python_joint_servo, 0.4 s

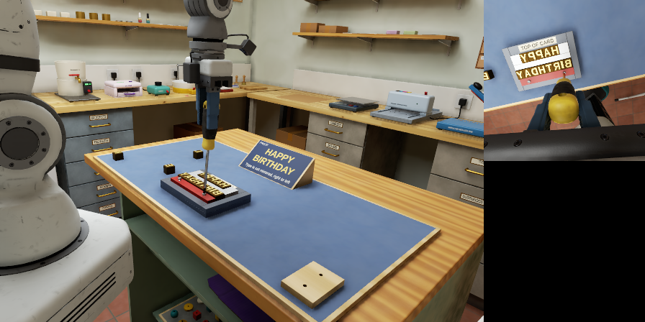R joints 26 -1 130 0 50 13, 367 -147 204, 0 0 -100, -62 -78 0, 31. Torso joints 542. Base. Camera -251 -420 360, 90 28 -33, 32 -95 5
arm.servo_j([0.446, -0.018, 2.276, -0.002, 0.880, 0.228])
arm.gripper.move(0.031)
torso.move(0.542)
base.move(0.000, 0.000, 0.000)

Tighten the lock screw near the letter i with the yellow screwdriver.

arm.servo_j([0.451, -0.026, 2.289, -0.009, 0.871, 1.207])
arm.gripper.move(0.022)
